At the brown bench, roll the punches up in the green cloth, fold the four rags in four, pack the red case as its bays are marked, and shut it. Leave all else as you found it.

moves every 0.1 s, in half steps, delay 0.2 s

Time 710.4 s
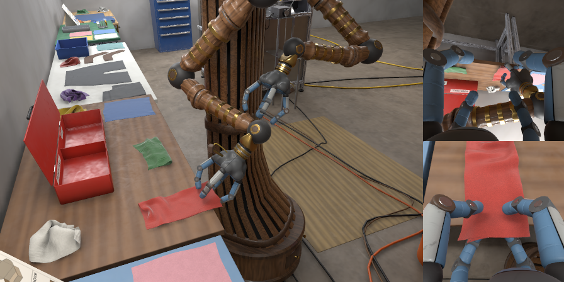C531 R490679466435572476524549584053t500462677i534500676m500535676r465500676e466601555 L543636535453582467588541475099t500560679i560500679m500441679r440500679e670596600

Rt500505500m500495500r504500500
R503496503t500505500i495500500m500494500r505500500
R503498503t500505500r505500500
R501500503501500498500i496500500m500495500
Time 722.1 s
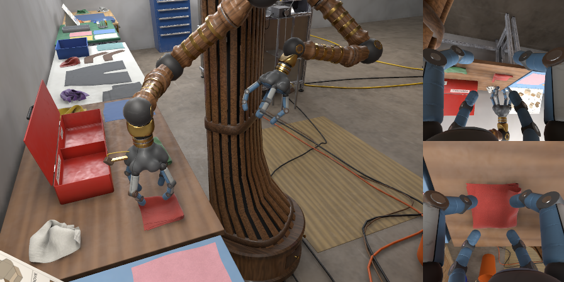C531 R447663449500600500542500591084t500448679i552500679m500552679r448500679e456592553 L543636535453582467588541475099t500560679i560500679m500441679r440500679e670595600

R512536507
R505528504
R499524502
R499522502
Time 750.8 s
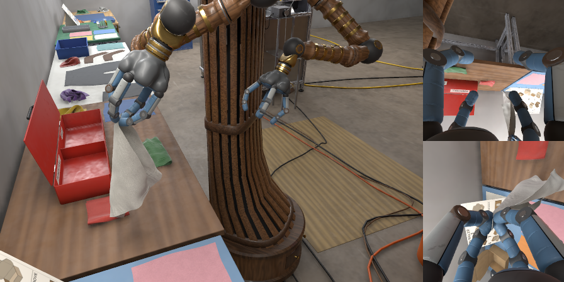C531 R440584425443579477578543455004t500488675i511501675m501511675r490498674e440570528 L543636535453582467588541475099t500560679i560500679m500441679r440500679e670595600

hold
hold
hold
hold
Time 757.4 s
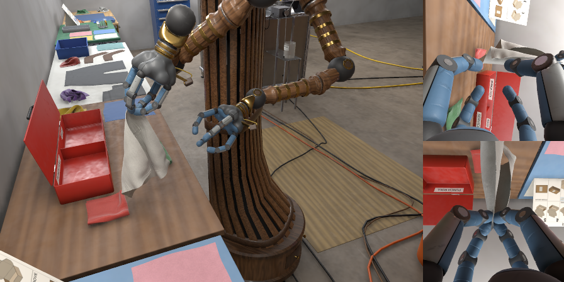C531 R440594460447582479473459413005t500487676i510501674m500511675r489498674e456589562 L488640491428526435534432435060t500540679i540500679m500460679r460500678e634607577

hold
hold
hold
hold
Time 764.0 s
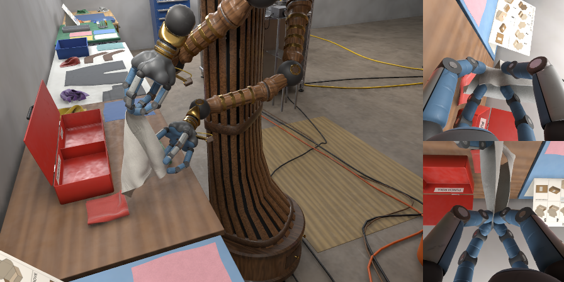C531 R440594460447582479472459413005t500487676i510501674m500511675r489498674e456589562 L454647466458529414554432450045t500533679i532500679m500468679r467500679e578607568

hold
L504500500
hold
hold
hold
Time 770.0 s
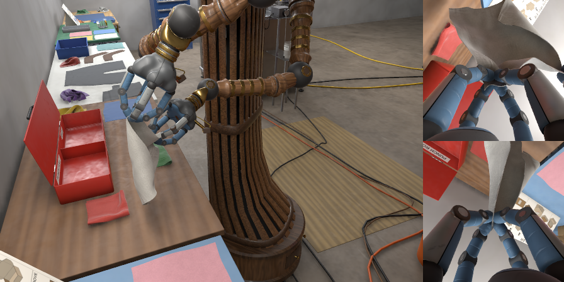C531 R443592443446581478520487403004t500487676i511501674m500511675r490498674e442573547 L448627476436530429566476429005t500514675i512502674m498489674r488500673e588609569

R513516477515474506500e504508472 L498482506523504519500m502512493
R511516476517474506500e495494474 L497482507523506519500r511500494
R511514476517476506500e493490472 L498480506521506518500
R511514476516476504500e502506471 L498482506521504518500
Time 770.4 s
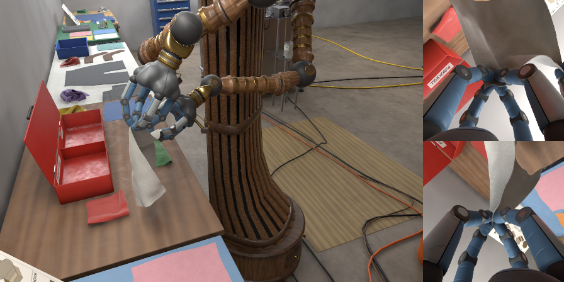C531 R446595437447582478539500408004t500487676i511501674m501511675r490498674e443575542 L447623477429532437566498425005t500514675i512502675m498489674r488500674e591608566

R513514477516474504500e504508472 L498482506522504521500
R512514479517474506500e500504472 L497482507522506521500
R511514476517474506500e505510470 L497480507521506518500
R511518481516476504500e507512477 L498484506522504517500
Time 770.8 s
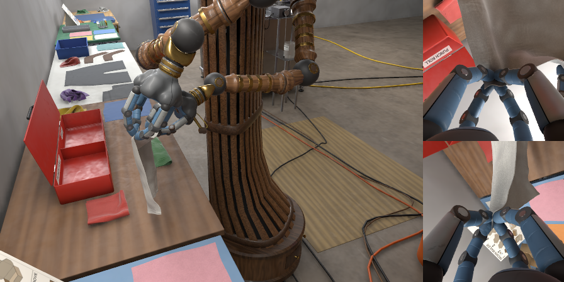C531 R448599432448583479555513418004t500487676i511500674m501511675r490498674e442575536 L445619479423531445562520424005t500514676i512502675m498489674r488500674e593606564

R515524489514478503500e500502487 L499490502524504515500
R517528494512478502500e503504493 L499496502525504514500
R517528496515478501500e511520493 L499496502523504513500
R517528496515478501500e514522492 L499496502524504511500
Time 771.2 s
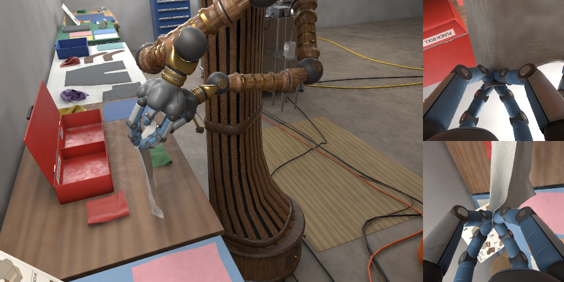C531 R450604428449583479568525431004t500487676i511500675m501511675r490498674e443576532 L444617480417530452556541428005t500514676i512502675m498489674r488500674e596603561

R517530496515478501500e503506493 L500496500526504512500
R515530495515478501500e495494492 L500494500525504514500
R515528495513478500500e499500491 L499496502523504513500
R512520496511482500500e507510492 L501496503518502509500
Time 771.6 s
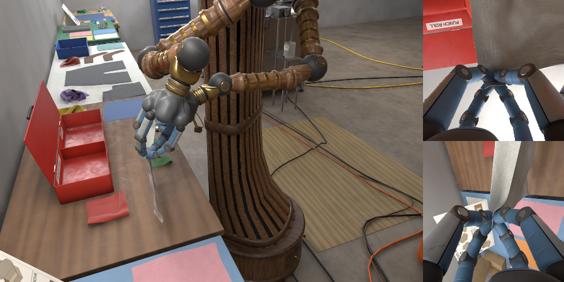C531 R453611426452585481578532447004t500487676i511500675m501511675r490498674e444579531 L444616480413530460550559436005t500514676i512502675m498489674r488500674e597598556

hold
R504500501 L501498503502502501500
Lm502512493
hold
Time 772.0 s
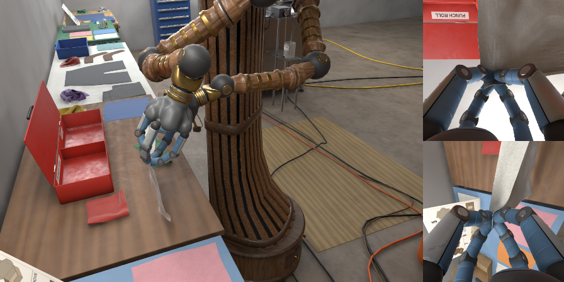C531 R455615425454587481583535457004t500487676i511500675m501511675r489498674e445579530 L443616480411529464546568442005t500514676i512502675m498489674r488500674e599594553

hold
Li487498493
L500498504
L500498506
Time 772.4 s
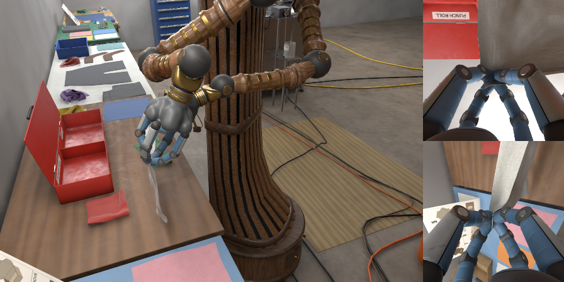C531 R455615425454587481583535457004t500487676i511500675m501511675r489498674e445580530 L443616480411529465545568442005t500514676i512502675m498489675r488500674e599593552

Lm502513492
R504498501 L500498504
Lt500492495
R502498501
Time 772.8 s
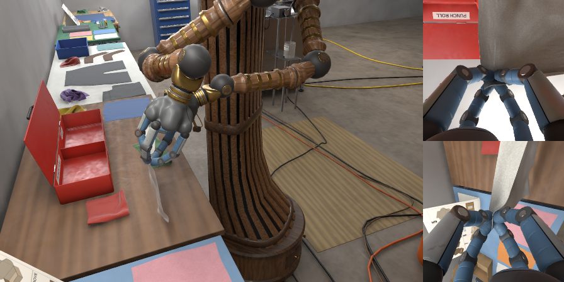C531 R455615425454587481583535457004t500487676i511500675m501511675r489498674e445580530 L443616480411529465545568442005t500514676i511502675m498489675r488500674e599593553

hold
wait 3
R521512508501498498500 L514512507501500498500
R538526512501498496500 L527526512501500496500
R546532513501500496500 L535532515501500496500
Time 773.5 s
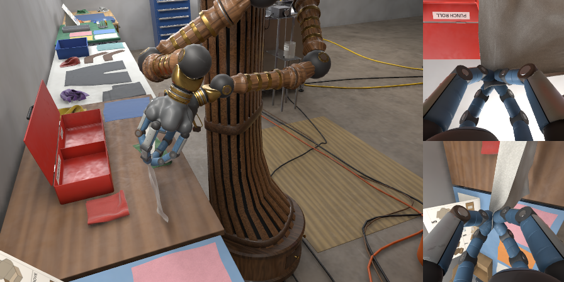C531 R455615425454587481583535457004t500487676i511500675m501511675r489498674e445580530 L443616480411529465545568442005t500514676i511502675m498489675r488500674e599593553

R546532513501500496500 L536530513501500496500
R546532515502500494500 L535532515501500496500
R544532514502500494500 L535534515501500496500
R544532514502500494500 L535532515502500494500
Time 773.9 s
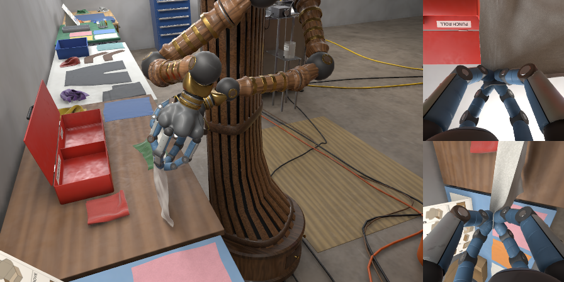C531 R464622428456588482584533458004t500487676i511500675m501511675r489498674e448584530 L450622482412532465548567443005t500514676i511502675m498489675r488500674e604596556

R543532516502500494500 L537532516
R543532516502500494500 L537532516501502496500r512500493
R543532516502500494500 L534532517502502494500
R541534515 L535534515502500494500
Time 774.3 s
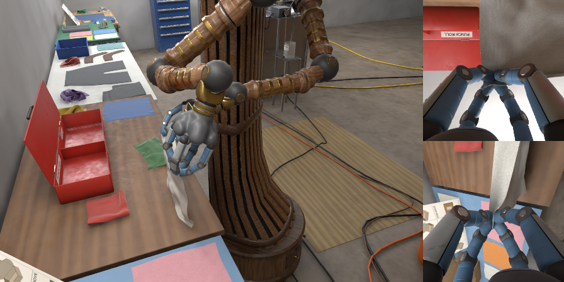C531 R474629431460590483585531458004t500487676i511500675m501511675r489498674e452589530 L457630485413535465550566444005t500514676i511502675m498489675r488500674e610599559

R539538515 L535538515501500496500
R537538514501500498500 L535538515501500496500
R537538514 L535536515502500494500
R537538514 L535538515
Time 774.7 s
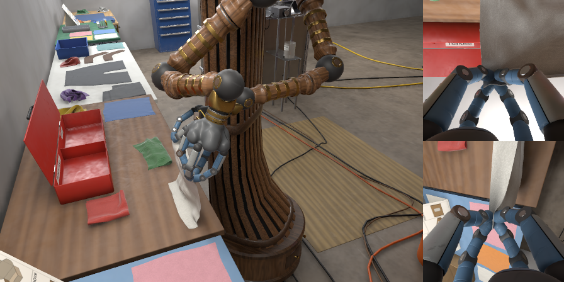C531 R483637434462591484586529458004t500487676i511500675m501511675r489498674e455594531 L465638488414538465552565444005t500514676i511502675m498489675r488500674e617601563

R539538515 L533538514501502496500
R539538515 L533538514504500495500
R537538514 L535538515502500494500
R535538515499500502500 L534538517502500494500
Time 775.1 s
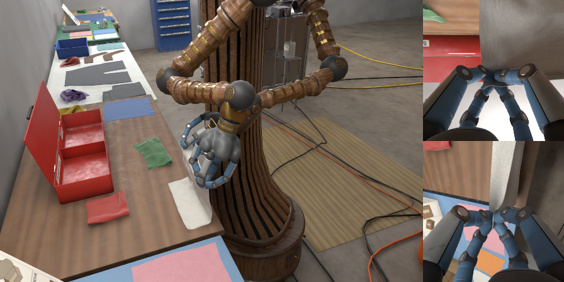C531 R491646437462591485586529458004t500487676i511500675m501511675r489498674e459598532 L473647491416541466554564445005t500514676i511502675m498489675r488500674e622602566

R533538514499498504500 L531538514
R534538513498498506500 L531538514501502496500
R534538513498500506500 L531538514502502494500
R534540513496500505500 L531538514502500494500
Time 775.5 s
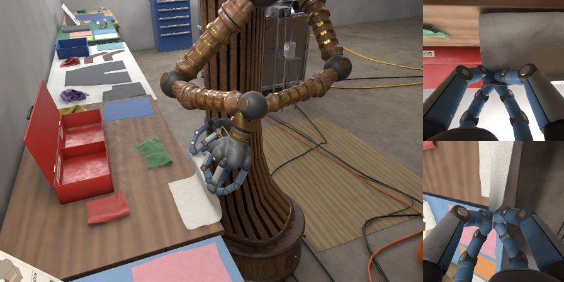C531 R499655440461591484586530458004t500487676i511500675m501511675r489498674e462601532 L480655493417545466556563446005t500514676i511502675m498489675r488500674e627603569

R533540514497500503500 L530538516502500494500
R533538514499500504500 L530538516502500494500
R531536514498500506500 L531536514
R527532512498500506500 L527532512501500496500
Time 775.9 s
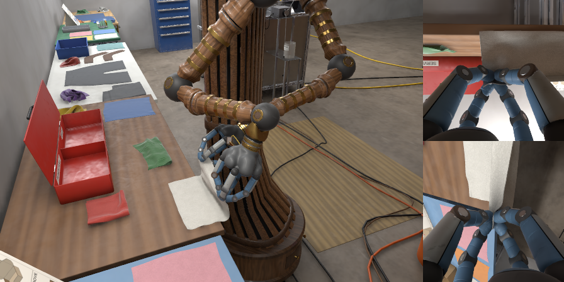C531 R506664442457589482585533458004t500487676i511500675m501511675r489498674e465604531 L487664496419548467558562447005t500514676i511502675m498489675r488500674e631603570

R524526509499500504500 L521526512502500494500
R522522510499500504500 L520522510502500494500
R520522510497500503500 L519522511502502494500
R522522510497498503500 L519522511502502494500
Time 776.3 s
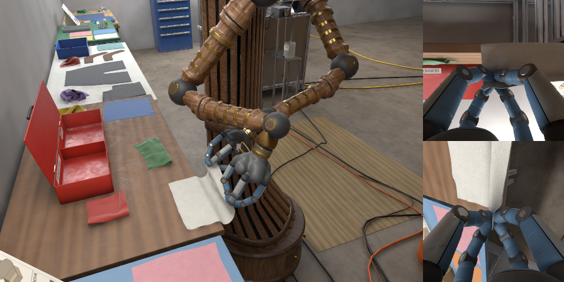C531 R512671444453587482583536457004t500487676i511500675m501511675r489498674e469608528 L493671498420551467560561448005t500514676i511502675m498489675r488500674e634602572

R520520510 L518520509501500496500
R512512507499500502500 L511512506
R503504503 L502504505
hold
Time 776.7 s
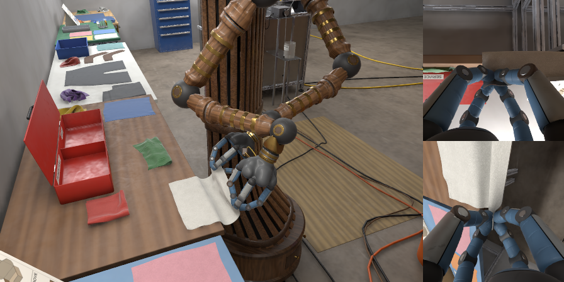C531 R517676446451585480582537457004t500487676i511500675m501511675r489498674e472610527 L498677500422554469562559448005t500514676i511502675m498489675r488500674e637601572

hold
hold
hold
hold
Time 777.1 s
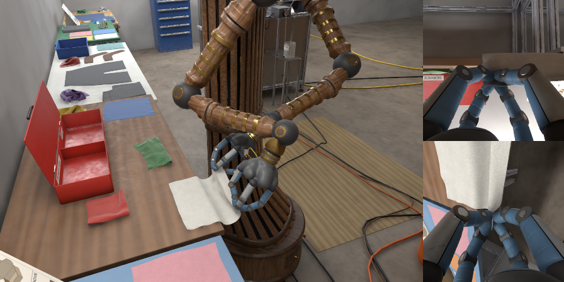C531 R517677446451585480582538456004t500487676i511500675m501511675r489498674e473610527 L498677500422554468562559448005t500514676i511502675m498489675r488500674e637602572

R499474502502500494500 L501476503499500502500
R499450504504500489500 L503454503499500504500
R498442506505498487500 L502444505498500506500
R497444503505498487500 L498446506497500507500
R484450498506500485500 L488452498498500506500
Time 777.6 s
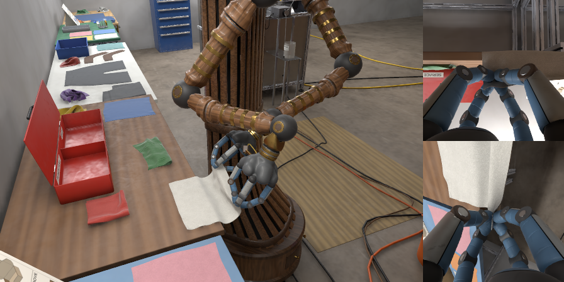C531 R517672446454587482583535457004t500487676i511500675m501511675r489498674e472610528 L499672500421553468561560448005t500514676i511502675m498489675r488500674e639601573

R473456492506498483500 L476460495498500506500
R467460490506498483500 L470464493
R466462489506498483500 L467464492499502504500
R457470488506498483500 L461472490
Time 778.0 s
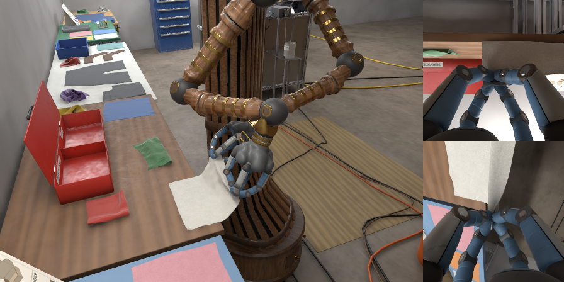C531 R515661446465592485587527459004t500487676i511500675m501511675r489498674e469608532 L496662499419549467559562448005t500514676i511502675m498489675r488500674e640601574

R451480484506498483500 L456482488497500501500
R449486483506500483500e481484506 L452488486
R450488486506500483500e469472497 L454490487
R456498486505500487500e462464494 L459500489501498498500
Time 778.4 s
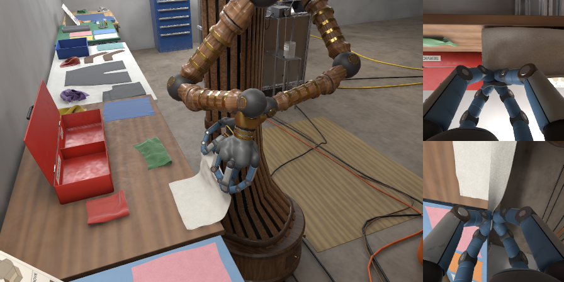C531 R506655442477597490591518462004t500487676i511500675m501511675r489498674e467606536 L488656496418547468557562446005t500514676i511502675m498489675r488500674e634601570

R464510489504500489500e474472497 L467510490502498494500
R469516491504500489500 L470516493503500493500
R471516491504500489500 L472516494503500493500
R471516491504500489500 L473516492502500494500
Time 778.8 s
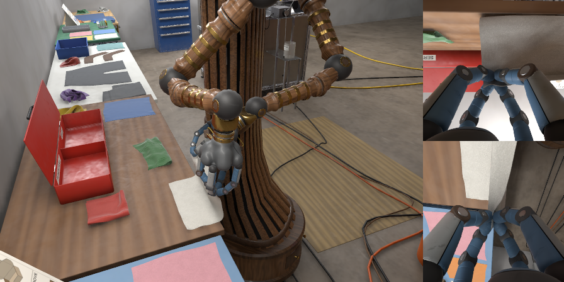C531 R497656439487599495592510462004t500487676i511500674m501511675r489498674e460599535 L479656493419549468559562447005t500514676i511502675m498489675r488500674e625602566

R471516491502500488500 L472516494503500493500
R475520493502500490500 L477520493504498491500
R479526494504500491500 L480522497504498489500
R482528496503500493500 L482522496504500489500
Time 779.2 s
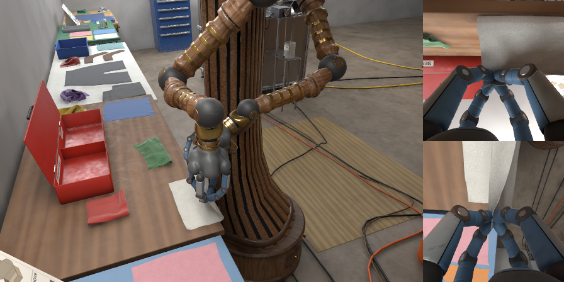C531 R491659437496600498593503462004t500487676i511500674m501511675r489498674e460599536 L473660491422554469561560448005t500514676i511502675m498489675r488500674e618600562

R482528496503500493500 L482524496504500489500
R483528494503500493500 L482524496504500489500
R484526496503500493500 L484522496504500489500
R490516498 L490512498
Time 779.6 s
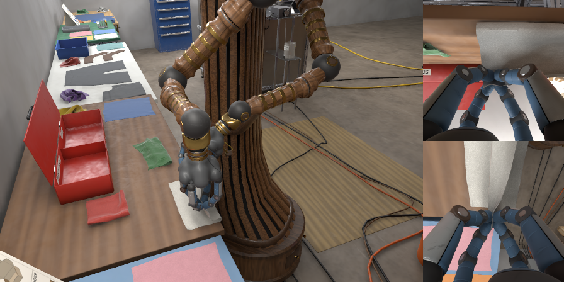C531 R487666436503600501593498462004t500487676i511500674m501511675r489498674e460599536 L469666489427561471566556451005t500514676i511502675m498489675r488500674e610599558

hold
R501498503498500499500
hold
hold
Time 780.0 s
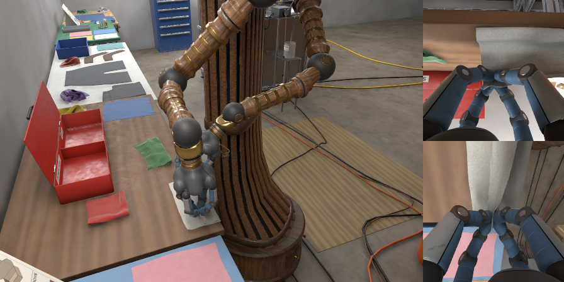C531 R484670435506600503592495462004t500487676i511500674m501511675r489498674e460599535 L466669488430566472569554452005t500514676i511502675m498489675r488500674e605597556

hold
hold
R500500500 L499500502499500497500
R494508498502500494500 L496506500503500493500
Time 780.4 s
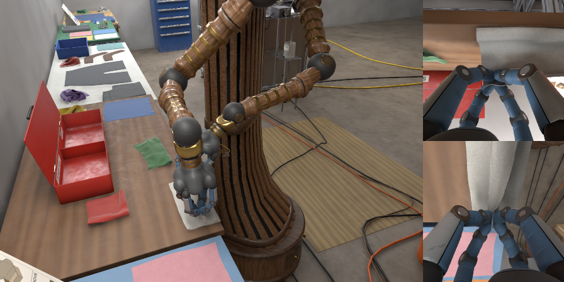C531 R484670435506600502592495462004t500487676i511500674m501511675r489498674e460600536 L466669489430565472569554452005t500514676i511502675m498489675r488500674e605597556

R488518498504500489500 L490512498505500487500
R484524496505500487500 L486514497506500485500
R482524496505500487500 L486514497506500485500
R484524496505500487500 L486514497506500483500
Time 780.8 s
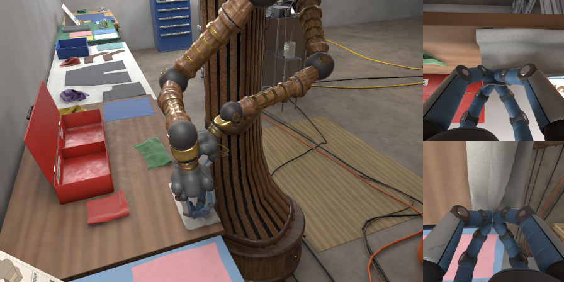C531 R483672434510599504592492462004t500487676i511500674m501511675r489498674e460600535 L465671488433570473572551452005t500514676i511502675m498489675r488500674e602595554

R487520495504500489500 L487512500506500485500
R494512498 L493506502504500491500
L499500502
hold
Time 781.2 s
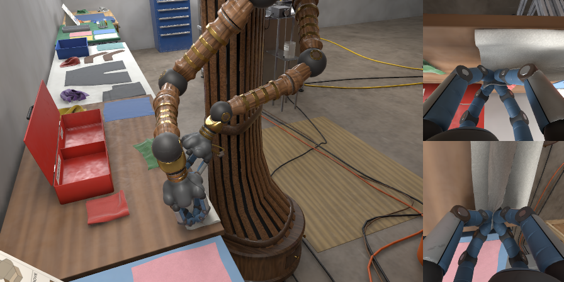C531 R480677433520598508591484462004t500487676i511500674m501510675r489498674e461600531 L462674487442578477577544455005t500514676i511502675m498489675r488500674e593590550

hold
hold
hold
hold
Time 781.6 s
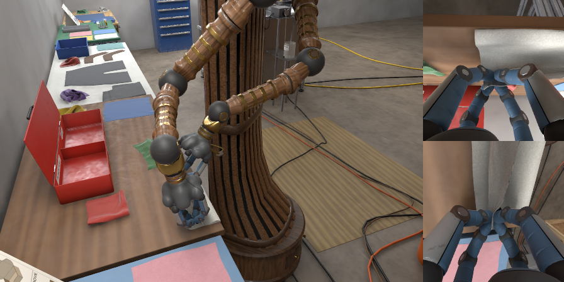C531 R480678433520598508591484462004t500487676i511500674m501510675r489498674e461600531 L462675487443579477578543455005t500514676i511502675m498489675r488500674e592590549

R499498502
R499498502 L499498502
R497498501 L499496502
R497500501 L499496502
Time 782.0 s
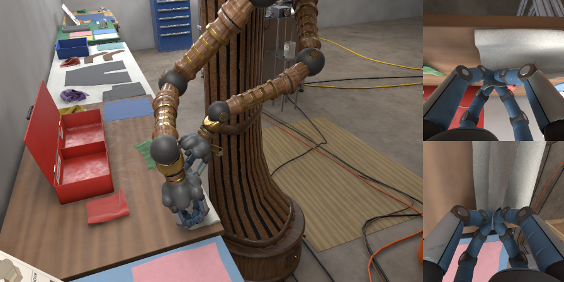C531 R480678433520598508591484462004t500487676i511500674m501510675r489498674e461600531 L462675487443579477578543455005t500514676i511502675m498489675r488500674e592590549

R497500501t500508496i489500494m499489493r510502494 L500496500
R498500499t500506496i491500495m499491494r508502495 L498496499t500492496m502512493r512500494
R498500499t500506497i492500496m499492495r507502496 Lt500493496i488498493r511500494
R497498501t500503498i496500498m499496497r504502498 L497496501t500496498i493498496m502507496r507500497
